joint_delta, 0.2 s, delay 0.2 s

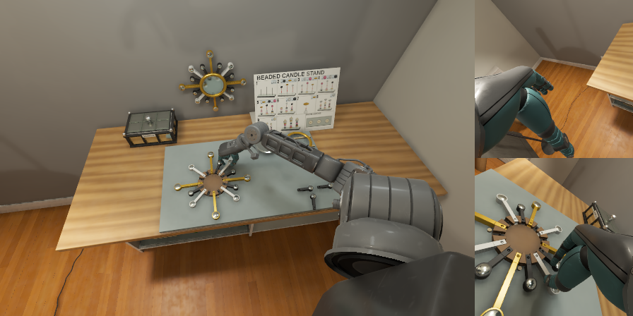R joints -19 40 22 92 68 -55 -42, 422 -533 66, 4 -1 -100, 95 31 4, 10, tips 15 29 124, 15 64 126, 7 44 74, -10 40 66. L joints 77 37 -58 111 53 -100 60, 548 119 442, 0 0 -100, -100 0 0, 96, tips 15 12 123, 21 -106 124, 4 -106 125, -13 -107 122. Torso joints 540. Base. Head -68 54. Camera 188 -68 815, 22 -55 -81, -93 -38 0

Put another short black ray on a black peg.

R362516619487711342130500t500500500i500500500m500500500r500500499 L500500500500499500500500 B500500500
